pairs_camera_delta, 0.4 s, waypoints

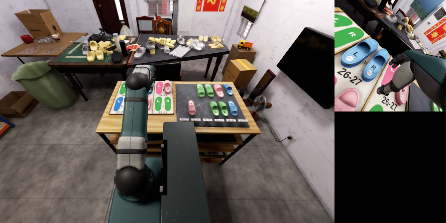R -128 -227 1036, 0 64 77, 1 -77 64, 77, tips 15 1 125, 21 92 126, 4 92 125. Base. Head -90 50. Camera 747, 0 -64 -77

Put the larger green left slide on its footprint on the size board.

position x=+1 y=+0 z=+0 rotation rx=+0.0 ry=+0.0 rz=+0.1 grip=-1 thumb thumb_x=+0 thumb_y=-1 thumb_z=+0 middle middle_x=+0 middle_y=+0 middle_z=+0 | base forward=-66 left=+0 turn_left=-0.1
